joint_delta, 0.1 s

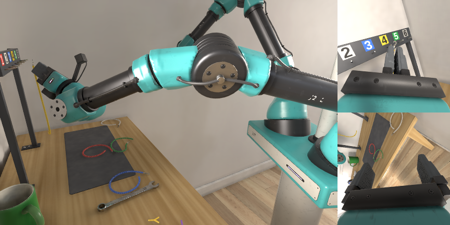R joints 22 14 120 102 16 83, 544 -356 203, 77 19 -60, -24 -79 -56, 94. L joints -5 69 47 145 54 -20, 941 2 311, 78 -39 49, -12 -86 -49, 5. Camera 602 651 397, -7 -94 -34, -100 7 -1

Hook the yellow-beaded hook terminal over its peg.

R500500500499500501500 L496540405479453537496
